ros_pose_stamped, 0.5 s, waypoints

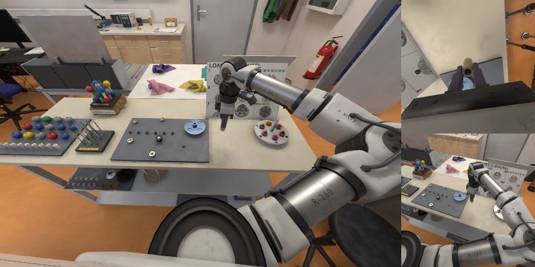R 673 -60 139, 0 0 -100, -100 3 0, 23. Base. Camera 248 6 544, 66 5 -75, 8 -100 0
pose: {position: {x: 0.6735, y: -0.0597, z: 0.1390}, orientation: {x: -0.695, y: 0.719, z: 0.001, w: 0.001}}
gripper: {position: 0.0228}
base: {forward: 0.0000, left: 0.0000, turn_left: 0.000}

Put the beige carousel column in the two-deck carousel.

pose: {position: {x: 0.7269, y: -0.2487, z: 0.1752}, orientation: {x: -0.695, y: 0.719, z: -0.001, w: 0.000}}
gripper: {position: 0.0000}
base: {forward: -0.0001, left: -0.0002, turn_left: 0.000}
